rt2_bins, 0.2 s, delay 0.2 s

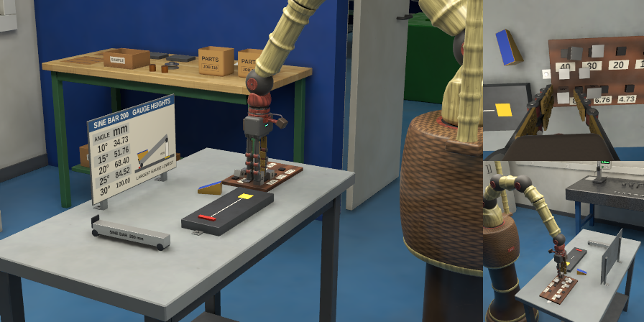R 674 53 52, 1 0 -100, 14 -99 0, 44. Camera -655 1822 777, 59 -75 -30, -79 -62 0

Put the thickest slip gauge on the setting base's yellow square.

0 128 128 128 128 128 128 226
